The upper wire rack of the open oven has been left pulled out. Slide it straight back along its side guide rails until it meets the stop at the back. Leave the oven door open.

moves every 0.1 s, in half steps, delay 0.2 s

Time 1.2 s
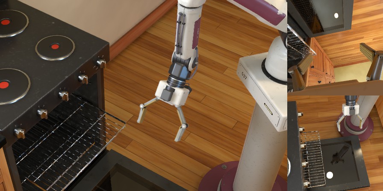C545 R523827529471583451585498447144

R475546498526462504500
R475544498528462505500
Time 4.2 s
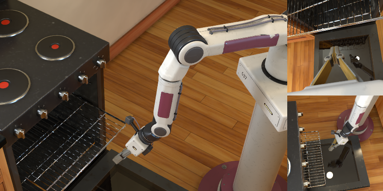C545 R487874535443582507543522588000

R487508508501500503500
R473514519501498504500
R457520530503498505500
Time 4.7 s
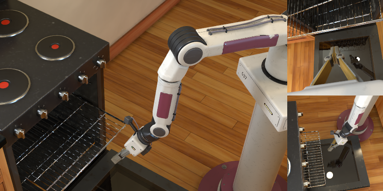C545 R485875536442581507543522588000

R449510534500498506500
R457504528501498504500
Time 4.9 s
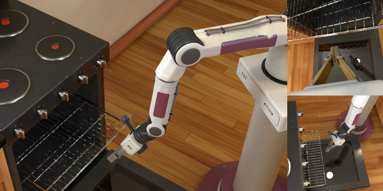C545 R480877540441580508542522588000

R462500526501498504500
R457500530502498507500
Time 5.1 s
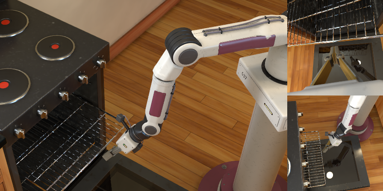C545 R476878543439579507541523588000

R446500537502500507500
R430500547503498509500
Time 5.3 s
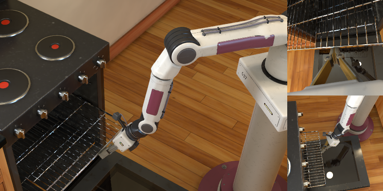C545 R472878545438578507540523589000

R420498554503498509500
R411498560503498511500
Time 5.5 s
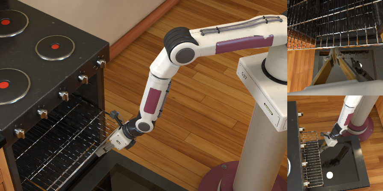C545 R468878548437577507539523589000

R409498561503498511500
R411498560503498511500
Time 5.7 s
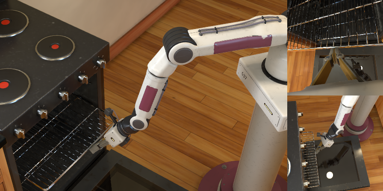C545 R461879552435575508538523590000

R419496556503498511500
R430496549503498511500
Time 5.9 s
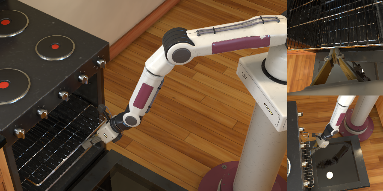C545 R453879558433573508537524590000

R440496542503498509500
R454496531502498507500
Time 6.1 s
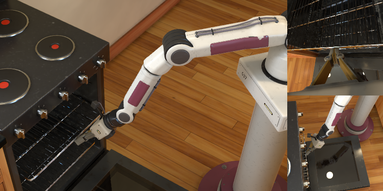C545 R446879563430571508535524590000

R465496522503498505500
R476496515
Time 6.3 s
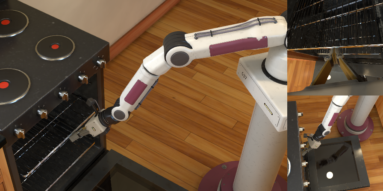C545 R440879567428569508534525591000

R479496512
R482496511
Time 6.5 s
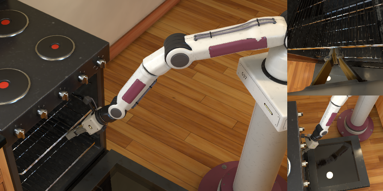C545 R437879569428569508533525591000

R479496512
R479492512
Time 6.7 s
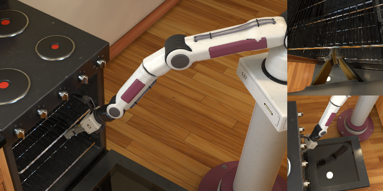C545 R436879570427568507532524591000

R482490511
hold
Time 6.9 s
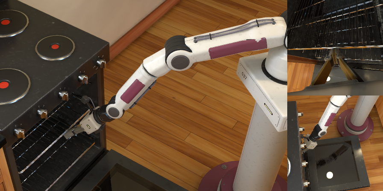C545 R436879570428569508532524591000

hold
hold
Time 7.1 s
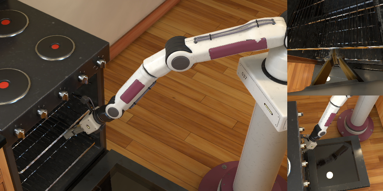C545 R435880570428569508532524592000

R479488512
R476488515
R471488518
R469486519
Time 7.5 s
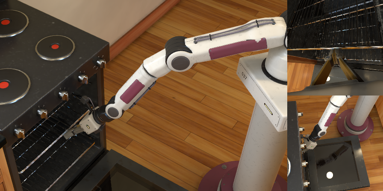C545 R435880570428569508532524592000

R500498500500500500500
hold
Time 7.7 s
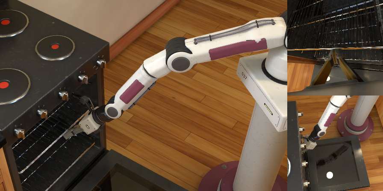C545 R435881570428569508532524592000

hold
hold
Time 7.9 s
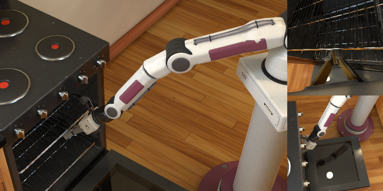C545 R435881570428569508533524592000

hold
R501498498
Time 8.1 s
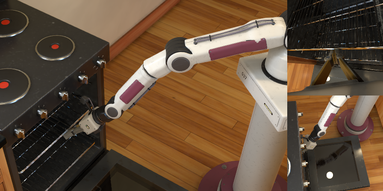C545 R435880570428569508533524591000

R506498496
R519498487
R538496474500500500540
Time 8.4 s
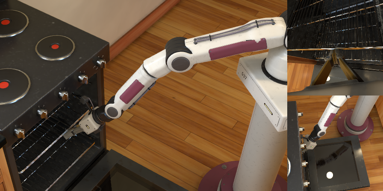C545 R435880570428569508533524591000

R559494460500500500540
R575486451500500500540
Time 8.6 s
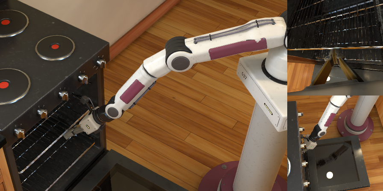C545 R436880570428569508532524592000

R586474444500500500540
R588464442501500498540
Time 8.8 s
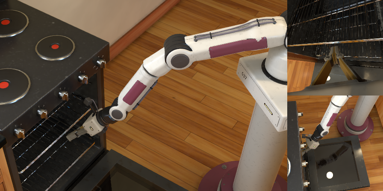C545 R440879567428569508532524591000

R580456446501500498540
R567456456501500498540
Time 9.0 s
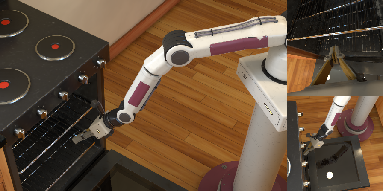C545 R447877562427568507532524592007

R550462468500500500540
R535472478500500500540
